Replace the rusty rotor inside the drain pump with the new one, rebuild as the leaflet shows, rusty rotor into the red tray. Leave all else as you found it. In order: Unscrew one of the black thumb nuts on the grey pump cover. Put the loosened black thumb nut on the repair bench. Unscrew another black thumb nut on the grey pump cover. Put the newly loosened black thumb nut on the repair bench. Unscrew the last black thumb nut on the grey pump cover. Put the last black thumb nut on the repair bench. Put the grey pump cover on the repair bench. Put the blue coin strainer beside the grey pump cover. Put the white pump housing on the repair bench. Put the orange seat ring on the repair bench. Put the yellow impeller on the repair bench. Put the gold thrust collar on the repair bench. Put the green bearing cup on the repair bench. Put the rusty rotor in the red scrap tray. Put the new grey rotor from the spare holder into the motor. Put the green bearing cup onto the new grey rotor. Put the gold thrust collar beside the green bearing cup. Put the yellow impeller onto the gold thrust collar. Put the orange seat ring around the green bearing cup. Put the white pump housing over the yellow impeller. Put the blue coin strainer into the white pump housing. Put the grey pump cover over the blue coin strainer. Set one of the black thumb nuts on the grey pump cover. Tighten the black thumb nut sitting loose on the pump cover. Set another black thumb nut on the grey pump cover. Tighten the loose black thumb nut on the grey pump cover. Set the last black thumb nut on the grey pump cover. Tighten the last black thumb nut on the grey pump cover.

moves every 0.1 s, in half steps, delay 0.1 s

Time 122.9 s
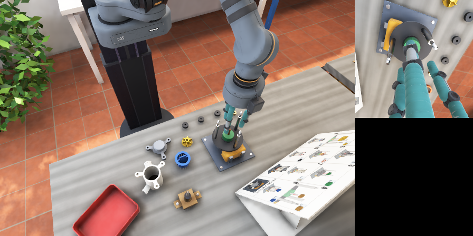C554 R540652349499600501401499511050e511540383

R502572502
R502548502
R500526500
R500512500
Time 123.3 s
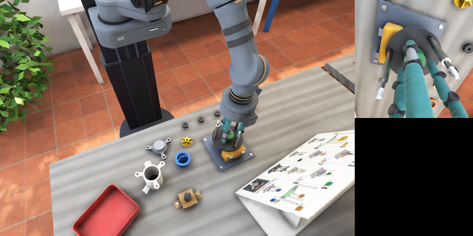C554 R540663349500600500401500511050e514547380

hold
hold
hold
R500500500500500500480
hold
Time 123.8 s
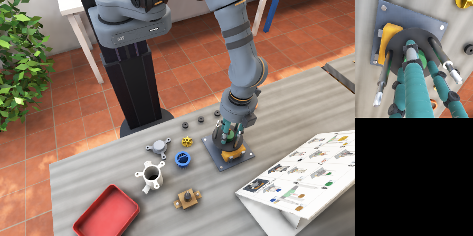C554 R540664349500600500401500511050e514547380

hold
hold
hold
hold
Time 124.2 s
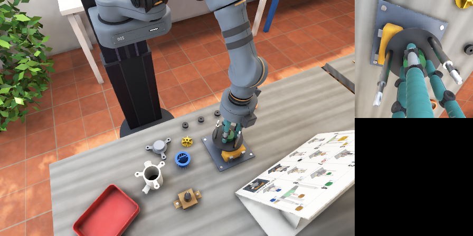C554 R540664349500600500401500511038e514547380

hold
hold
R500500500500500500504
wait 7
R500466500
R500432500
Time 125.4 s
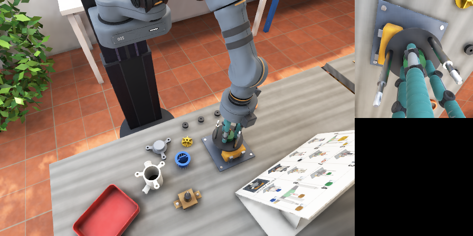C554 R541659349500600499401500511037e513545381

R500410500
R500400502
R504398504
R512406510
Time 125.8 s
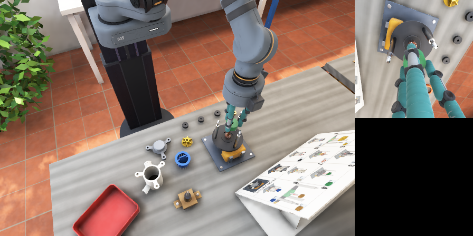C554 R541640349501600499401501511037e509533387

R536438534
R565472557
R579494569
R581504571e548516548
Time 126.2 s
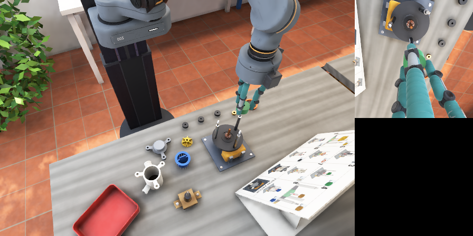C554 R552631360500600500401500511037e514530395

R573522565e550524542
R562544557
R548570540
R530590524
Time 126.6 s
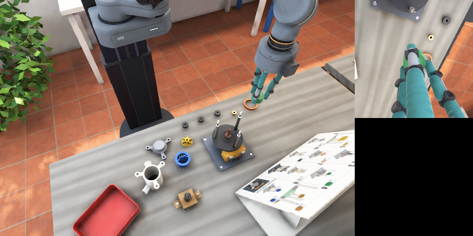C554 R567643373499600500401499511037e525538402

R516600512
R506604504
R502604500
R500600500
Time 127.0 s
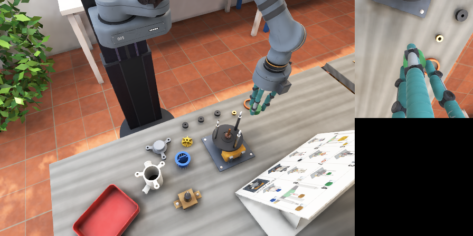C554 R568663374499600500401499511037e531552399

R500584498
R500562498
R500536498
R500516500
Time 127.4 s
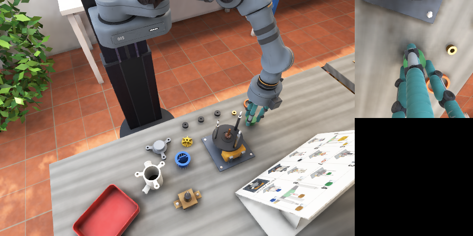C554 R568678374500600500401500511037e534562397

R498506500
R498502500
hold
hold
R500502500500500500513
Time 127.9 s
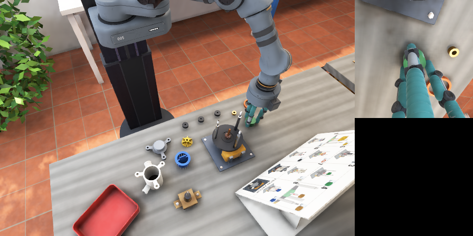C554 R568678374500600500401500511037e534562397

hold
hold
hold
R500482500
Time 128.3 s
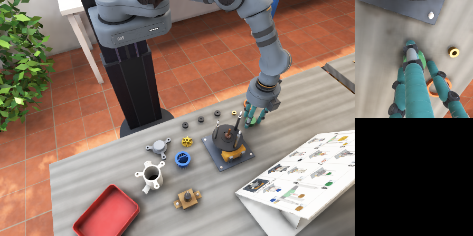C554 R568679374500600500401500511050e534562397

R500454500
R500428500
R498410500
R498402500
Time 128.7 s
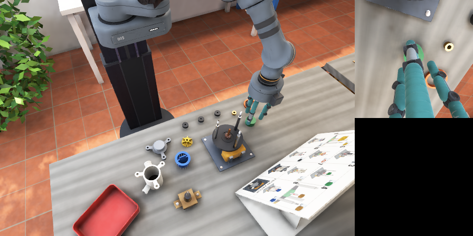C554 R568667374500600500401500511050e531551399

R498402498
R492402494
R482404486
R466418470502502502470
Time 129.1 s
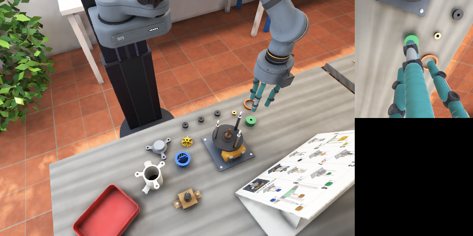C554 R567645373501600499401501511050e524537402

R450438454
R435462441
R427486435
R425500435
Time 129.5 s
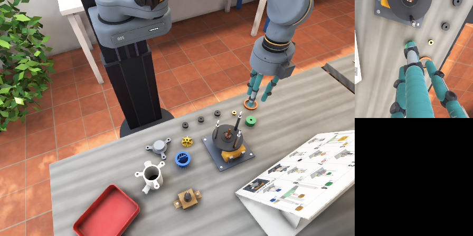C554 R556633363500600500401500511035e515531395

R425504435
R440524447
R464560468e498530470
R486586486
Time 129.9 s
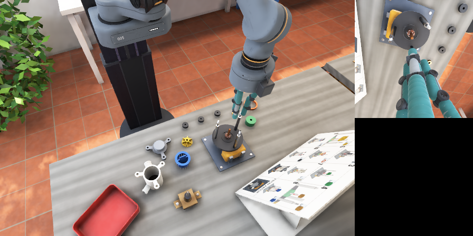C554 R541637350500600500401500512021e509533387

R498592498
R500582500
R500566500
R502544500
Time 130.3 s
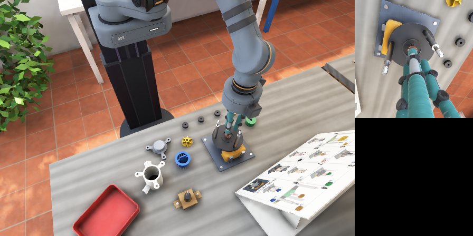C554 R540656349499600501401499512020e513543382

R502524502
R502510500
R500504500
hold
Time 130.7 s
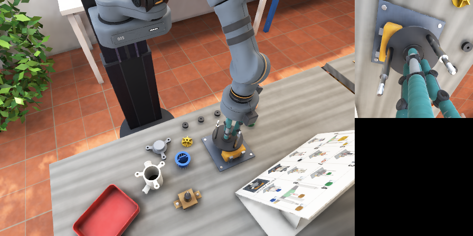C554 R540661349500600500401500512020e514546381

hold
R500500500500498500480
hold
hold
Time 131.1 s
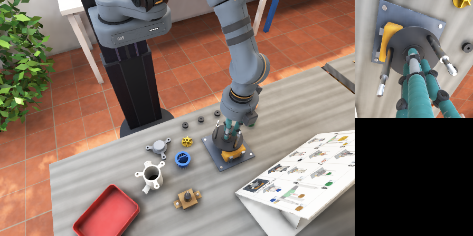C554 R540661349500600500401500511016e514546381

hold
hold
hold
hold
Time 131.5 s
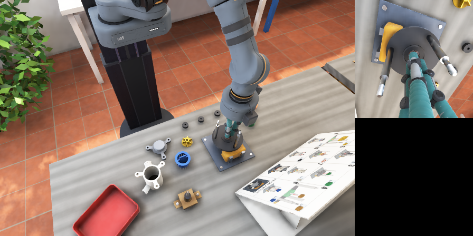C554 R540661349500600500401500511007e514546381

hold
hold
hold
R500464500
